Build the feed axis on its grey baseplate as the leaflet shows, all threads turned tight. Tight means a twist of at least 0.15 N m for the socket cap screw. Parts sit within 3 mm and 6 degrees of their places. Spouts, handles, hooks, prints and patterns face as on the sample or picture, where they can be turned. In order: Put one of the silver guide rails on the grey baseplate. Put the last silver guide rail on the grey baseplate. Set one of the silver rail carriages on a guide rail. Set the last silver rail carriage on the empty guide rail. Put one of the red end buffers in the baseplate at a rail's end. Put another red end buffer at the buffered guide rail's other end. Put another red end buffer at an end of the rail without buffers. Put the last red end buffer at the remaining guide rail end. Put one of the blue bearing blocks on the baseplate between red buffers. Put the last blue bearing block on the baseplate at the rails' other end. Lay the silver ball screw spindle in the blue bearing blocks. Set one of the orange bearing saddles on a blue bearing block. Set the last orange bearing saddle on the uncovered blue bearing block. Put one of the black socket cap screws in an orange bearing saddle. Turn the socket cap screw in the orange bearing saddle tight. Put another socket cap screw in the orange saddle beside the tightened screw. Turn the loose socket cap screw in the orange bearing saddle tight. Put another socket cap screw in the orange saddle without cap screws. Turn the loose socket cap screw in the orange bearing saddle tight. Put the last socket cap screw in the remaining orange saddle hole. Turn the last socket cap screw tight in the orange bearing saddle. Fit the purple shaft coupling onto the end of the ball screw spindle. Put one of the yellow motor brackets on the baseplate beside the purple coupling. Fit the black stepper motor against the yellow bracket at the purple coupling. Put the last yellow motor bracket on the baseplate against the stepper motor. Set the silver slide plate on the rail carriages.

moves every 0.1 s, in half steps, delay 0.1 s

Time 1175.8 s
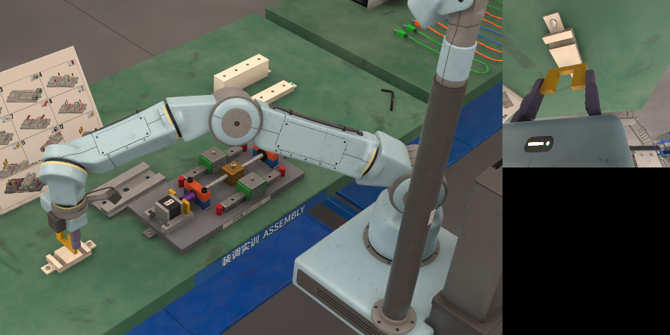C540 R425790537500600500568500427063e502714560

R578488541
R589496548
R597498553
R607500558
R604502555
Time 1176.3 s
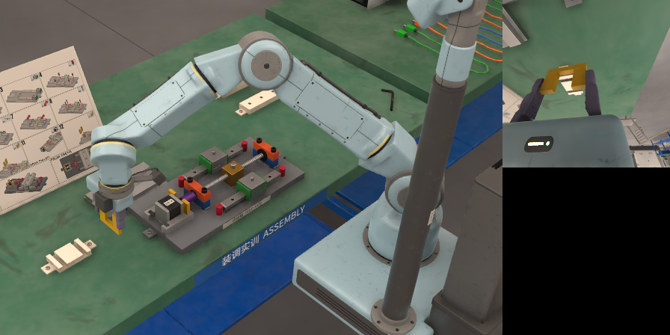C540 R448787550499600499568500427063e518693574

R593504548
R565510535
R534518518
R513520506500500500500
hold
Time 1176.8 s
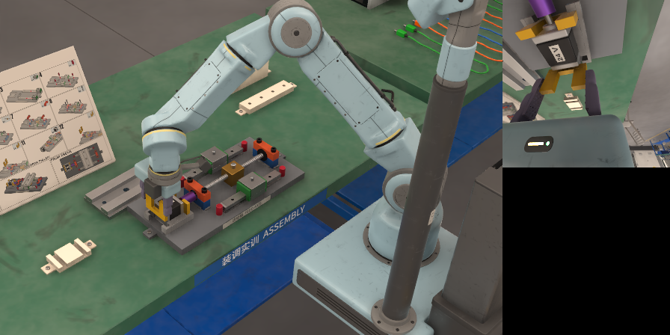C540 R466790559499600499568500427063e526686579

hold
hold
R500502500
R500504500
R500506500
R498506501500498500500
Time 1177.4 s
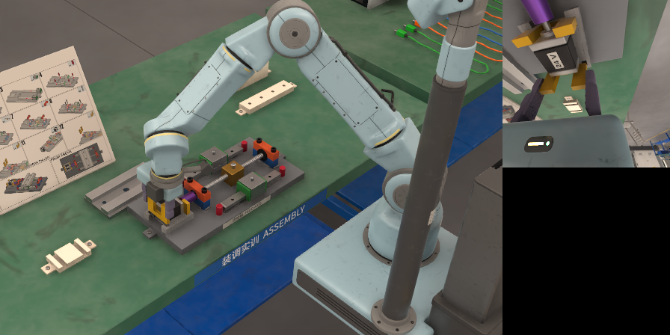C540 R466791559499600499568500427063e526686579

R498506501
R500508500
R500508500
R502510499
R502514499
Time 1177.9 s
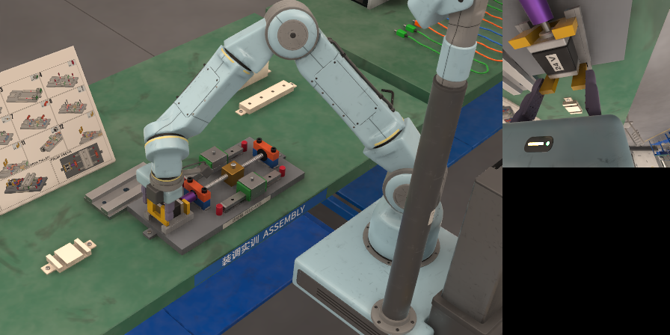C540 R466793559498600500569501428063e525687579

R500500500499500498500
R500498500497500497500
hold
hold
hold
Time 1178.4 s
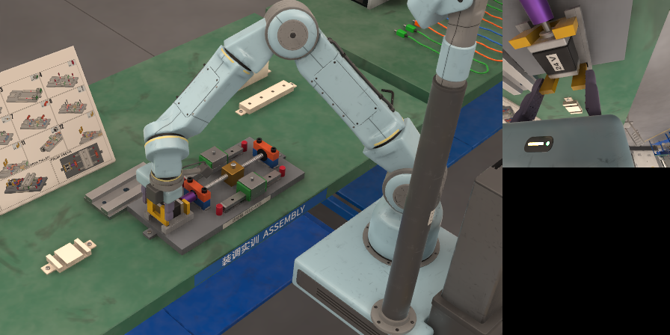C540 R466793560498600499569501428063e525687579

hold
R502502499499500498500
hold
R499502498
hold
R500502500
hold
R500502500
